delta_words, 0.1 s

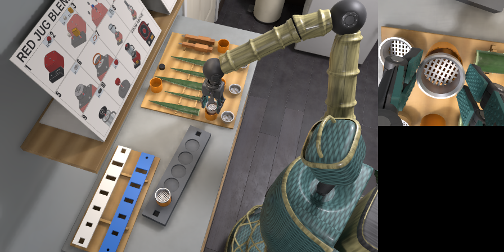R 97 1266 876, 3 100 -1, -91 3 42, 56. Base. Camera 2223, 0 86 52, 100 0 0

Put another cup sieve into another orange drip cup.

R left 1 down 1 near 1 tipaway 0 close 5
